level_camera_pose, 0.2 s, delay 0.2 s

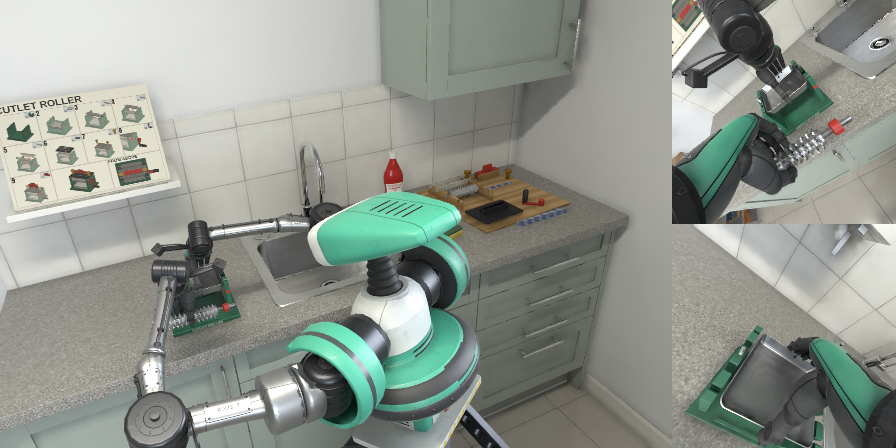R -454 776 1178, -7 100 0, -40 -3 92, 96, tips 15 -21 119, 21 113 120, 4 110 124, -12 112 119, -28 103 103. L -409 740 969, 0 100 0, 38 0 -92, 27, tips 15 -25 124, 21 -67 125, 4 -68 125, -12 -68 121, -27 -65 109. Base. Camera 1805, -3 47 88, 100 7 0
R386694544493600500460497592096t500500500i500500500m500500500r500500500l500500500 L398685492500600500538500408027t500500500i500500500m500500500r500500500l500500500 B500500500

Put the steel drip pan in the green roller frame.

R387712544493600500460497592096t496516504i499483505m500490501r500493502l499501500 L398685492500600500538500408013t500475492i500513496m500508497r500504499
